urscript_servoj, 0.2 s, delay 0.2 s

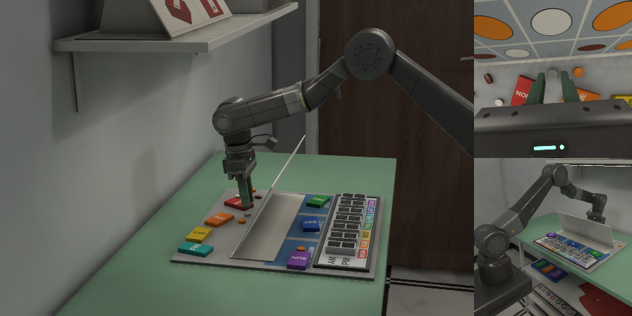R joints 2 64 44 0 79 -1, 723 -84 52, -13 0 -99, 1 100 0, 25. Torso joints 441. Base. Camera 350 1448 645, 24 -93 -29, -97 -24 -3
servoj([0.0270, 1.1163, 0.7717, -0.0029, 1.3814, -0.0179])
rq_move(197)
set_torso([0.441])
set_base([0.000, 0.000, 0.0000])

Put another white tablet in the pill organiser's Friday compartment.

servoj([0.0269, 1.1405, 0.7481, -0.0043, 1.3906, -0.0174])
set_base([0.000, 0.000, 0.0003])
